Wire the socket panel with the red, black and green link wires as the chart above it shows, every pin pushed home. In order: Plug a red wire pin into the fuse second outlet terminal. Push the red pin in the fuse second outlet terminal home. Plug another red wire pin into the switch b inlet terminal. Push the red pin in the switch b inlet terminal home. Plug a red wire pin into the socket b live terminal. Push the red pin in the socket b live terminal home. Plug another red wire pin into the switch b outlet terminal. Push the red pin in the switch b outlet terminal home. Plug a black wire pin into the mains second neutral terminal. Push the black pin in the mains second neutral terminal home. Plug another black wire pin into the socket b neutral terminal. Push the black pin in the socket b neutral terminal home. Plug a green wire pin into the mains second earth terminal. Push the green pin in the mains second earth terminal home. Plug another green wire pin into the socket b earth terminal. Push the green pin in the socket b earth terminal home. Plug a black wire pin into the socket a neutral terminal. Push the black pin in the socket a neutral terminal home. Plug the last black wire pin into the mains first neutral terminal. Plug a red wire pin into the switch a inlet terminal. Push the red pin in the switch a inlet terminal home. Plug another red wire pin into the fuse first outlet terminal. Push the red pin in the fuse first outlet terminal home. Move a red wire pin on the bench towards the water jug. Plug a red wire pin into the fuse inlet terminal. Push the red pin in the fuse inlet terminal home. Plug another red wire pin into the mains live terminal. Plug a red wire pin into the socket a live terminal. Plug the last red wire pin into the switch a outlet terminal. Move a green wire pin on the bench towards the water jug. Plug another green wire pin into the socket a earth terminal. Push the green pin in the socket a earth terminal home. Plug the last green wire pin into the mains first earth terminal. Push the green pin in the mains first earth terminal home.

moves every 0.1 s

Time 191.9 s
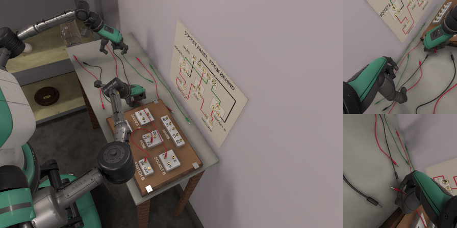C554 R479725419523597489542501591000t518537605i519554607m506544569r490540562l479539555e476663319 L452690462500600500400500493037t515489612i515418613m506456574r490460566l478461559e352671443

Rm500500497r500500497l500500498
Rm500500497r500500497l500500498
hold
Ri501495498m500500497r500501498l500501498
hold
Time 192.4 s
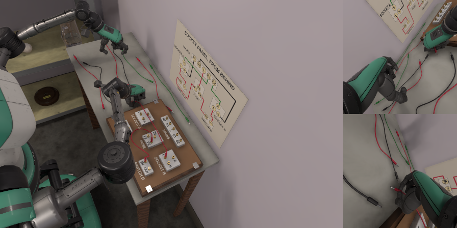C554 R479725419523597489542501591000t518537605i519554607m506544565r491540558l479539553e476663319 L452690462500600500400500493037t515489612i515418613m506456574r490460566l478461559e352671443

R500499500 Lt501497496i501503496
R500497500t501506498m500501498r499501499l500501499 L505499495500501499500t501491494i501508495
R500493499e501503499 L511499489499503497500t502488495i502511496
R500486497500501499500e502503497 L520498480498507494500t501489497i501510498
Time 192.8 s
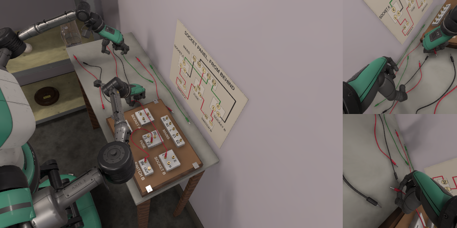C554 R479723419523597489542501591000t518537606i519554608m506545563r490541557l478541551e476664319 L454689460502600500400502495025t516481607i516426608m506456574r490460566l478461559e353672443

R501479494499502498500i501494497r500501499l500501499e502492497 L527497472497509492500t501489499i501510499
R502470489497503496500e501481497 L534496465497511490500i501506500
R503462485495504495500e500475496 L538496462497512489500i501505500
R504456481494506494500e499473495 L539496461496513488500t501496500i501504500
